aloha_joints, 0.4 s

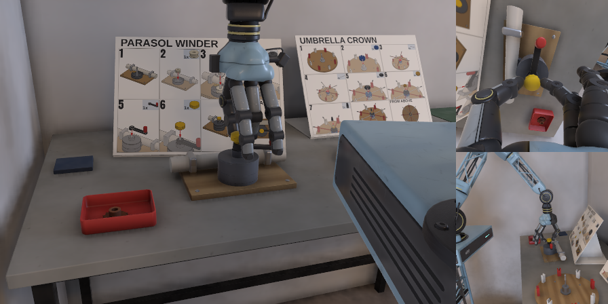R joints -65 35 -37 119 35 37 160, 517 327 894, 0 1 -100, -91 -41 0, 30, tips 0 -28 176, 30 95 176, 0 26 178, -30 95 176. Torso joints 488. Camera -230 354 1139, 93 -1 -36, 0 -100 2
[-1.142, 0.610, -0.643, 2.077, 0.617, 0.644, 2.791, 0.20, 0.000, -0.028, 0.176, 0.030, 0.095, 0.176, 0.000, 0.026, 0.178, -0.030, 0.095, 0.176, 0.488]

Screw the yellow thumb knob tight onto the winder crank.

[-1.048, 0.574, -0.520, 2.078, 0.488, 0.606, 2.296, 0.24, 0.000, -0.033, 0.176, 0.030, 0.099, 0.174, 0.000, 0.030, 0.178, -0.030, 0.099, 0.175, 0.488]
